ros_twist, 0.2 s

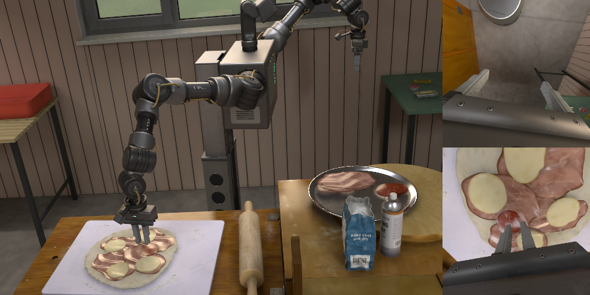R -212 -728 59, 0 0 -100, -100 5 0, 19. L 477 296 309, 0 0 -100, 0 100 0, 110. Base. Camera 378 -1934 978, -22 88 -43, 98 20 -9

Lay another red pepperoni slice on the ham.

right_twist: {linear: {x: 0.180, y: 0.014, z: 0.172}, angular: {x: 0.01, y: 0.04, z: 0.00}}
right_gripper: {position: 0.019}
left_twist: {linear: {x: 0.000, y: 0.000, z: 0.000}, angular: {x: 0.00, y: 0.00, z: 0.00}}
left_gripper: {position: 0.110}
cmd_vel: {linear: {x: 0.000, y: 0.000}, angular: {z: 0.00}}
